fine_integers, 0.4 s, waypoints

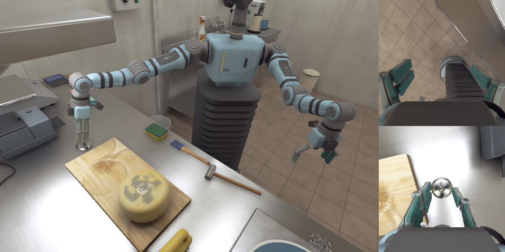R 360 -706 68, 14 -22 -97, -84 -54 0, 48. L 552 212 81, 0 0 -100, 0 -100 0, 120. Camera 1026 -328 639, -78 10 -62, 8 100 5
36040,-70596,6787,26278,-14333,3430,4766,55212,21181,8128,-31408,-9,8,12000

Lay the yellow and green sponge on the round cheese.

36012,-70527,17226,26305,-14340,3407,4767,55223,21162,18094,-31414,-7,2,12000
